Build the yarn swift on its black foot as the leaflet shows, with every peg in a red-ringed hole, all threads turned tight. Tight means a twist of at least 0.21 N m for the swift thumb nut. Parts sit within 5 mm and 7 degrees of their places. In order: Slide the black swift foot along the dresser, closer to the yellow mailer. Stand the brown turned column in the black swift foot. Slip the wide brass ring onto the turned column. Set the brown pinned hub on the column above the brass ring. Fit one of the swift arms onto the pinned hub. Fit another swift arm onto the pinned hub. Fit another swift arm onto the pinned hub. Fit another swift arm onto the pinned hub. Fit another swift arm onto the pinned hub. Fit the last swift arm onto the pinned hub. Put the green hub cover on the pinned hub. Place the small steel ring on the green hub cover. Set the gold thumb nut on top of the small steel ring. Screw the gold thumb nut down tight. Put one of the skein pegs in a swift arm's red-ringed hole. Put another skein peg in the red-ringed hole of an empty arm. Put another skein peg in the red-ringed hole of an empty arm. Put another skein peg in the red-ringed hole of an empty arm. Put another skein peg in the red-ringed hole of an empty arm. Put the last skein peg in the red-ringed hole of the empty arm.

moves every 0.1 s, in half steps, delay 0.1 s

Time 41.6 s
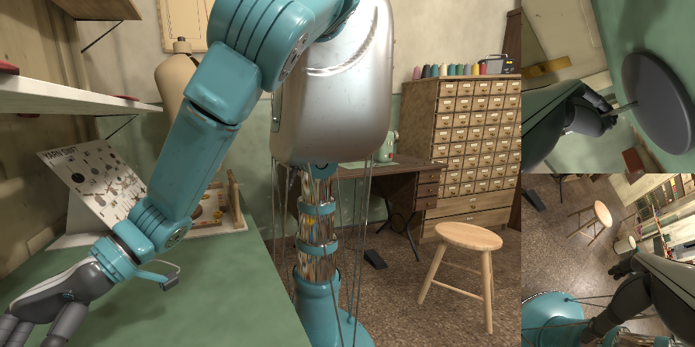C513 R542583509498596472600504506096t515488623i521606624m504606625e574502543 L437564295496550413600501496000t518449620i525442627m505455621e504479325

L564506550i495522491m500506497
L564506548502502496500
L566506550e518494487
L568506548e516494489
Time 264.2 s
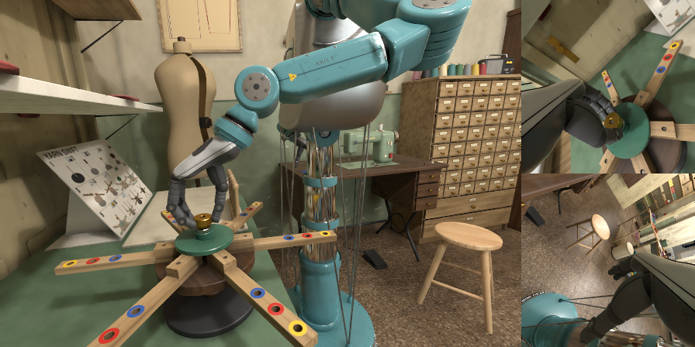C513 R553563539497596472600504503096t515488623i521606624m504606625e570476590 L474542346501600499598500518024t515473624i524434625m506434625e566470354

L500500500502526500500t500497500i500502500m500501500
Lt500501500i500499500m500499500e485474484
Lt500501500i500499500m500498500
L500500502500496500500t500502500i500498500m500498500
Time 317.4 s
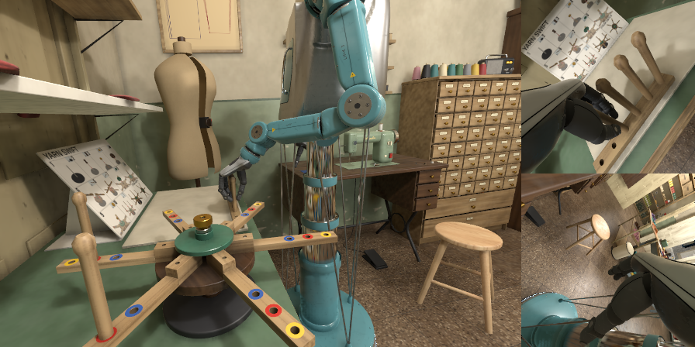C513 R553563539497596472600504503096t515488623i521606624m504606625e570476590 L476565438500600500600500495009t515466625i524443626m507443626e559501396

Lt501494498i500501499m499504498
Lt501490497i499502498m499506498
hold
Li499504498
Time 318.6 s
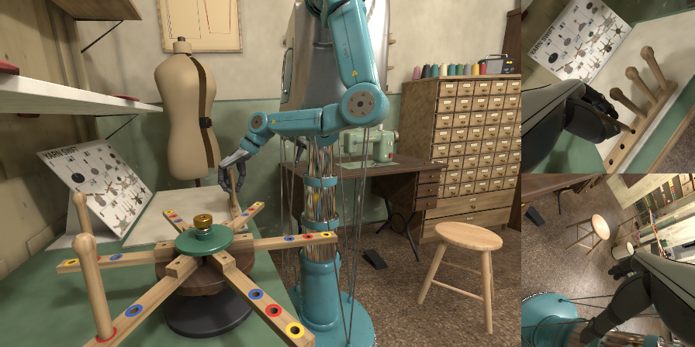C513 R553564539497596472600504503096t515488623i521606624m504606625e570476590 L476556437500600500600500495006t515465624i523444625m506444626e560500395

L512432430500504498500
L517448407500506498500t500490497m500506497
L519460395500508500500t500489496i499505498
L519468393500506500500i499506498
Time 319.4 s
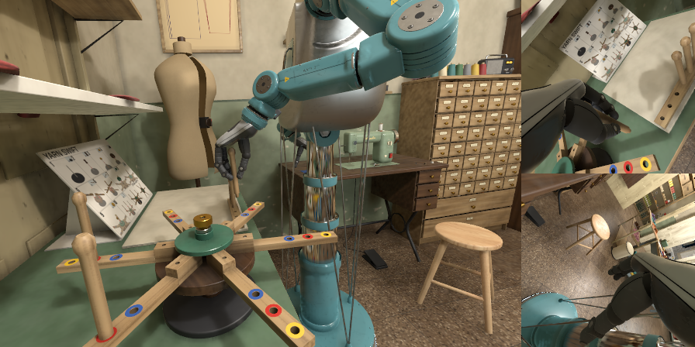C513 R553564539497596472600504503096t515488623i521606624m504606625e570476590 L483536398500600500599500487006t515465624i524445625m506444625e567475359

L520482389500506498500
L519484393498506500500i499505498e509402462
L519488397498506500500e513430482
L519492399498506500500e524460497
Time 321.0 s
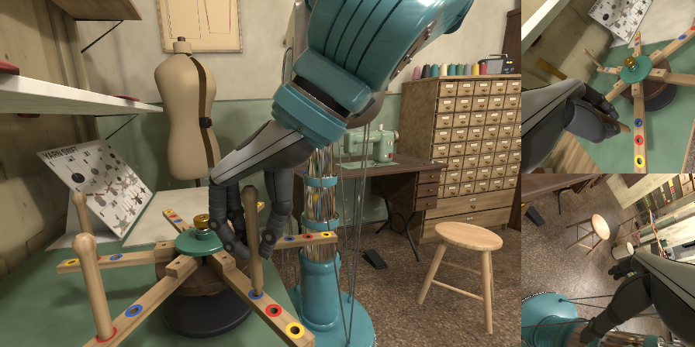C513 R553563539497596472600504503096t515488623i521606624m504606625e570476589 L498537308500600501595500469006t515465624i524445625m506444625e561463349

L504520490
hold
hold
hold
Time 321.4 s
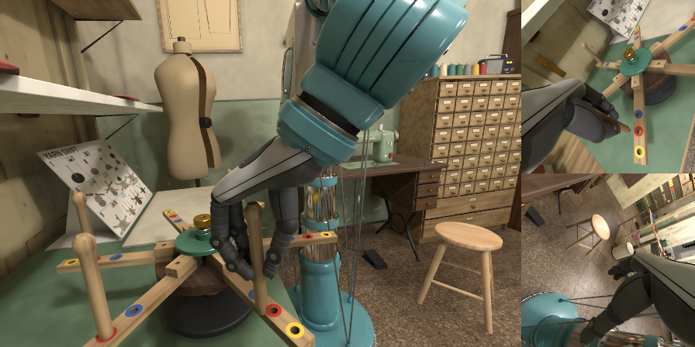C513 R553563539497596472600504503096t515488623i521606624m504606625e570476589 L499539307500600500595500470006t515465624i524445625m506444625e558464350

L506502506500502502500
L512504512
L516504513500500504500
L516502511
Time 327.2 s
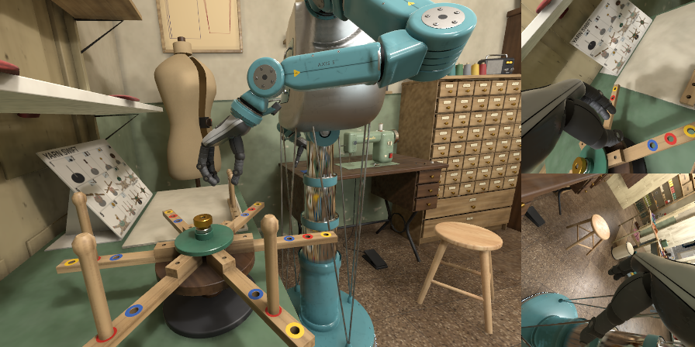C513 R553563539497596472600504503096t515488623i521606624m504606625e570476590 L478534381499600500598501482029t515475625i524431626m507431626e573478364

L465502607500494500500
L473506609500492500500
L482506611500492500500
L490510612500494500500
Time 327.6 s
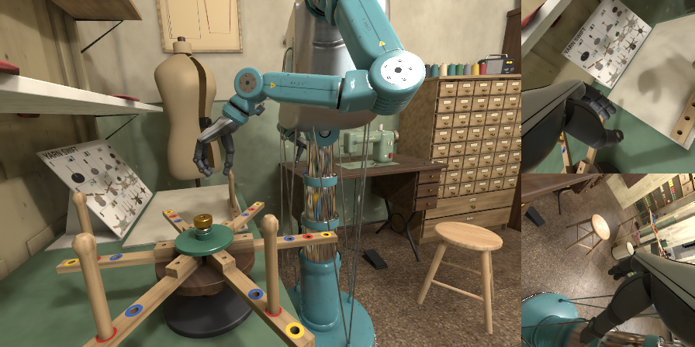C513 R553563539497596472600504503096t515488623i521606624m504606625e570476589 L471534403499600500599501487029t515475625i524431626m507431626e564492378

L498514612500496500500
L506518610500494498500
L511520608502494498500e496520574
L515520600502496500500e491510542
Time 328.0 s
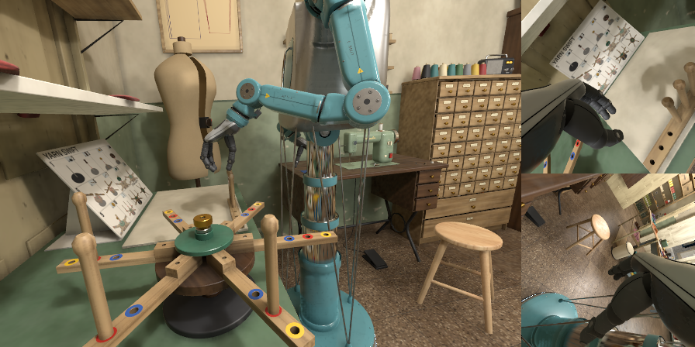C513 R553563539497596472600504503096t515488623i521606624m504606625e570476589 L470538430500600500600500492029t515475625i524431626m507431626e560501401

L517520584500496500500e489506518
L514516558e488504508
L509510536500498500500e490502502
L505504518e492500494
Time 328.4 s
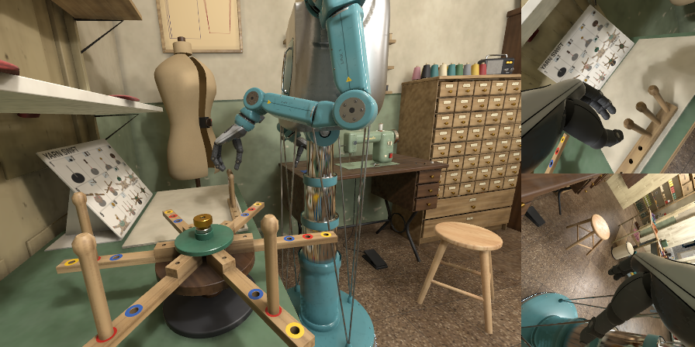C513 R553564539497596472600504503096t515488623i521606624m504606625e570476589 L473541446500600500600500495029t515475625i524431626m507431626e557502404

Le494500488
hold
hold
hold
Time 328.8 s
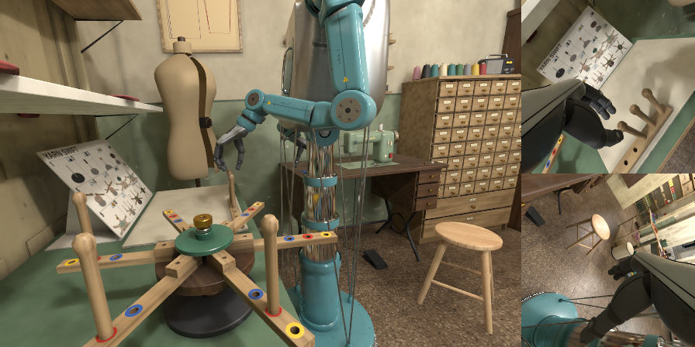C513 R553564539497596472600504503096t515488623i521606624m504606625e570476589 L474542447500600500600500495029t515475625i524431626m507431626e556502402

L500514500
L500530502
L500554502
L500572502t501496500i500504500m499504500
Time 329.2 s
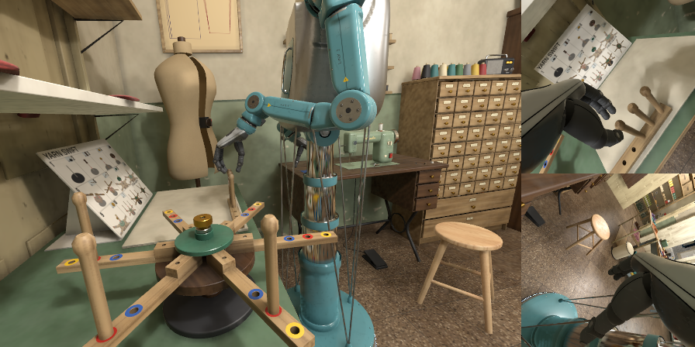C513 R553563539497596472600504503096t515488623i521606624m504606625e570476589 L473546447500600500600500495029t515475625i524431626m507431626e557502403

L500580502t501494500i500506500m499507500
L500576500i500506500
L500558500t500498499i500502499m500502499e492500496
L500536500t500494499i500504499m500503499e488500488
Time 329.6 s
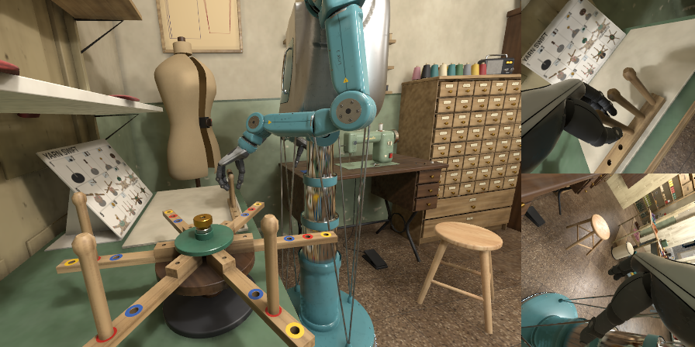C513 R553563539497596472600504503096t515488623i521606624m504606625e570476589 L474560448500600500600500495019t515470625i524436626m506437626e557502404

L500516500t499500500i500502500m500501500
Lt500496499i500503499m500503499
Lt501493498i499504499m500504498
Lt500499500i500502500m500503500
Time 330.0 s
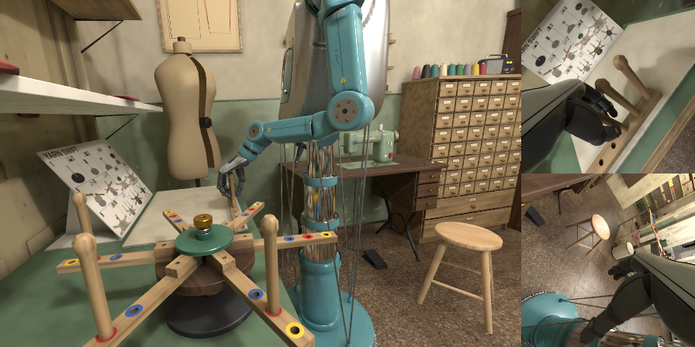C513 R553563539497596472600504503096t515488623i521606624m504606625e570476590 L473565448500600500600500495014t515468624i524439625m506439625e555503403

Li500502501m500501501
Lt499505501i500502501m500498501
Li500504500
Li500505500
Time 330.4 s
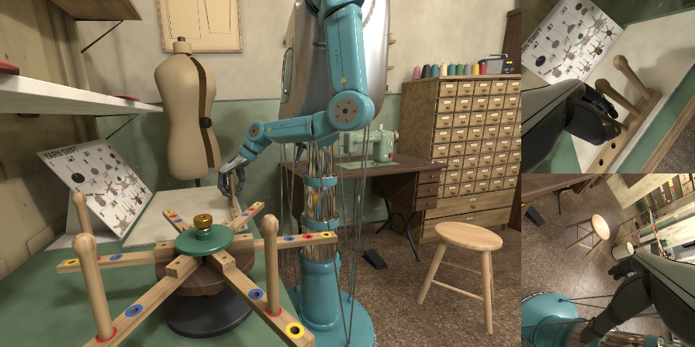C513 R553563539497596472600504503096t515488623i521606624m504606625e570476590 L474565448500600500600500495012t515468624i523443626m506440626e555502403

Li500505500
Lt500499500m500501500
Lt501495499i500501499m500503499
Lt500498501i500502500m500503500
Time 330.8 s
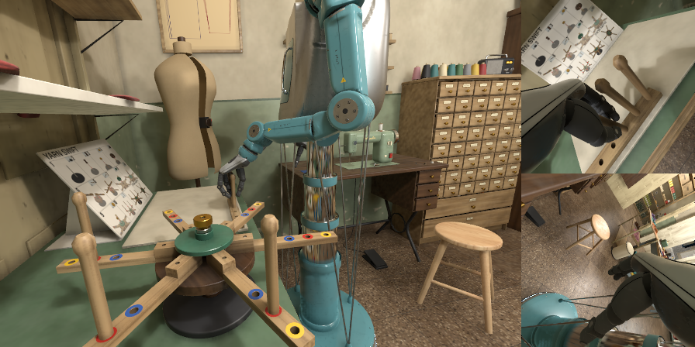C513 R553563539497596472600504503096t515488623i521606624m504606625e570476590 L474565448500600500600500495011t515469624i524448626m506439626e555502403

Lt500496500m500505500
Lt500501500i500499500m500501500
Lt501495498i499502498m500501498
Lt501491497i499503498m500503498
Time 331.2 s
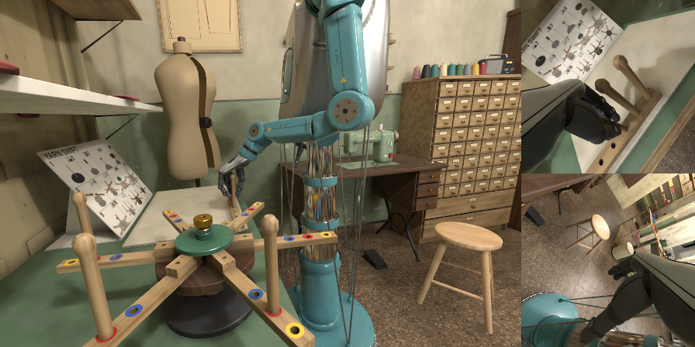C513 R553563539497596472600504503096t515488623i521606624m504606625e570476590 L474565448500600500600500495007t515467624i523449625m506442626e555502403

Lt501489497i499504499m500504498
Lt500493498i500502499
Lt499495499
Li500501500m500505498
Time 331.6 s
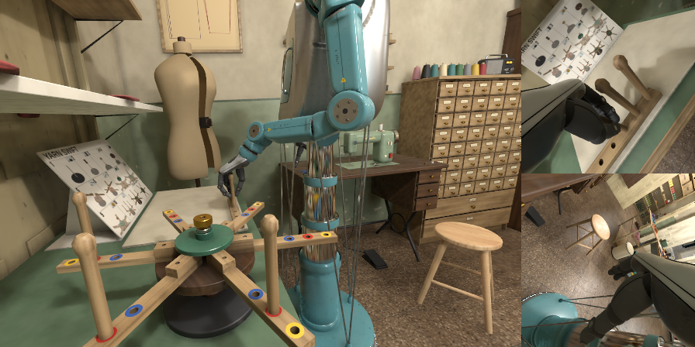C513 R553563539497596472600504503096t515488623i521606624m504606625e570476590 L474565448500600500600500495003t516464623i523451624m506441625e555502403

hold
hold
hold
L500490500
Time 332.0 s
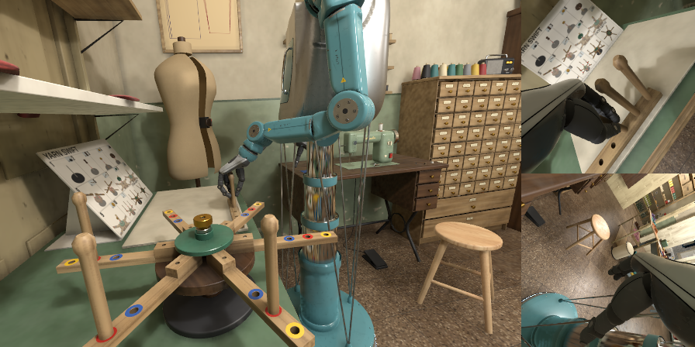C513 R553563539497596472600504503096t515488623i521606624m504606625e570476590 L474565448500600500600500495003t516464624i523451625m506441625e555502403

L500478498
L500468496
L496460490
L483452467
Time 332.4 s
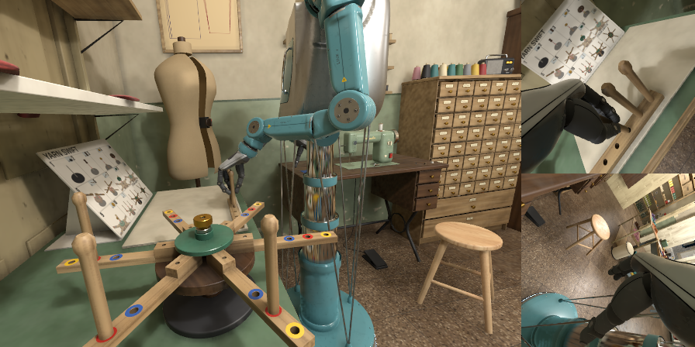C513 R553563539497596472600504503096t515488623i521606624m504606625e570476590 L474561447500600500600500495003t516464624i523451625m507441625e556502402

L472446439
L463444421
L459446413
L457450409e470474427
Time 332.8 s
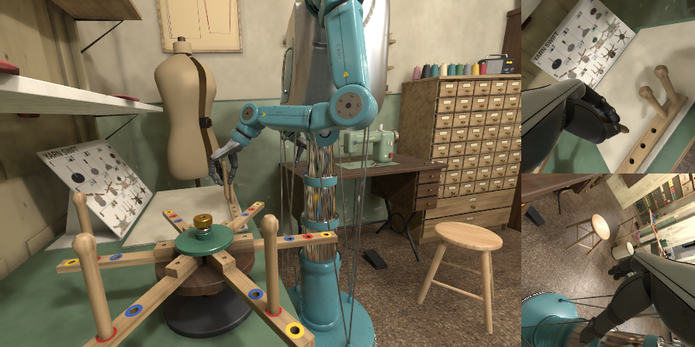C513 R553564539497596472600504503096t515488623i521606624m504606625e570476590 L468550436500600500600500495003t516464624i523451625m507441625e553500393

L457456407
L455462405
L455468403
L455474401
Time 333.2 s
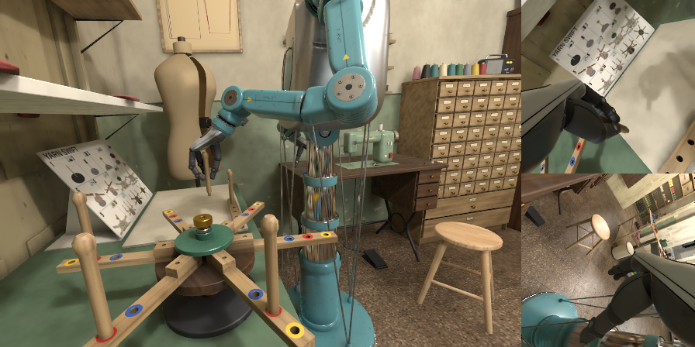C513 R553564539497596472600504503096t515488623i521606624m504606625e570476589 L459541417500600500600500495003t516464624i523451625m507441625e547494379

L455480399
L455488399t499493498i500501500m499506498
L455492403t499492498m499507498
L461500415t500491497i499502499m500507497
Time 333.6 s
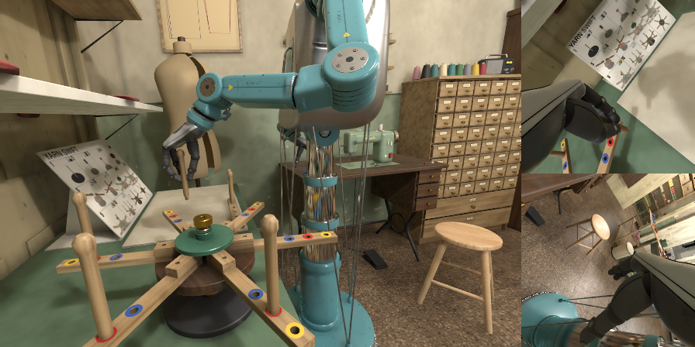C513 R553564539497596472600504503096t515488623i521606624m504606625e570476589 L450536396500600500600500495003t516464624i523451625m506441625e541487367

L470506433i499503499m500508497
L483514461t499490497
L493520484m499509496
L498516498t499492498m500508497
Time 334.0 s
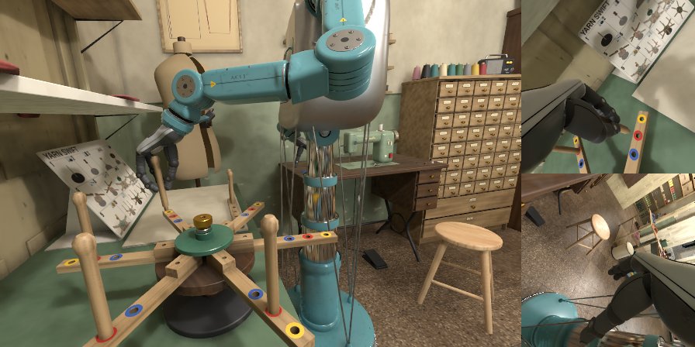C513 R553563539497596472600504503096t515488623i521606624m504606625e570476589 L443538381500600500600500495002t516463624i523452625m506441626e537482363

L500508500t499494498i500501500m500507497
hold
Li500500499
hold
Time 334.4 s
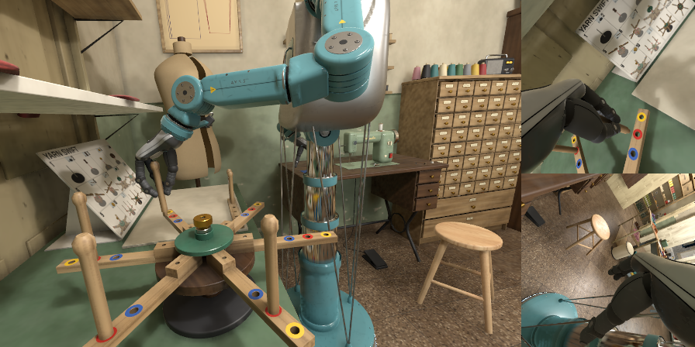C513 R553563539497596472600504503096t515488623i521606624m504606625e570476589 L443540381500600500600500495002t516464624i523452625m507441626e537483364

hold
L506500508498500502500i501497501
L512502514494500504500
L517504515492500504500i500499500
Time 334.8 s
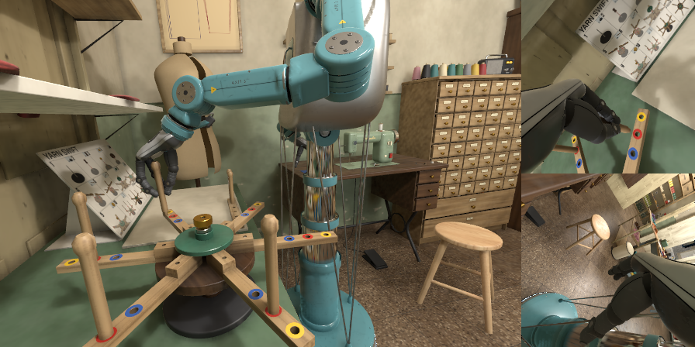C513 R553563539497596472600504503096t515488623i521606624m504606625e570476589 L443540382499600500600500495002t515465624i523454624m506442626e538483364

L515502516494500502500
L508500510
L504502504
hold
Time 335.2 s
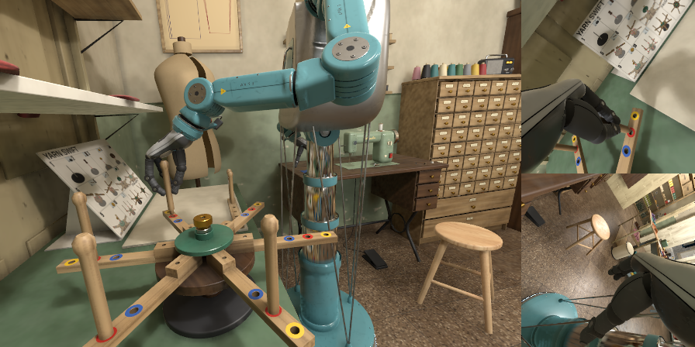C513 R553564539497596472600504503096t515488623i521606624m504606625e570476589 L446540384497600496600502495002t515465624i522455624m506442626e541485365

hold
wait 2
L498502500
L498506500
L500510500
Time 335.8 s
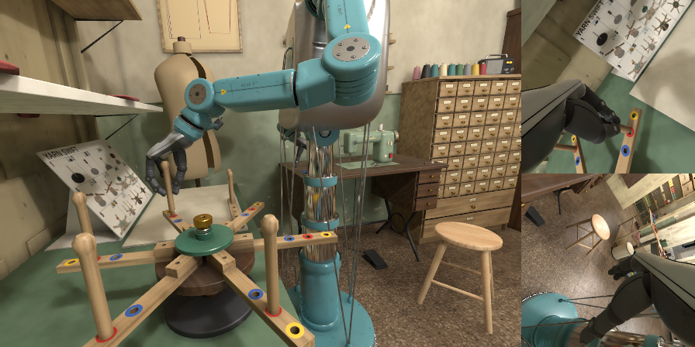C513 R553563539497596472600504503096t515488623i521606624m504606625e570476589 L446540384498600496600502495002t515465624i522455624m506442626e541485365

L502512500
L502512500
L502514500
L500498500t501490497i500499500
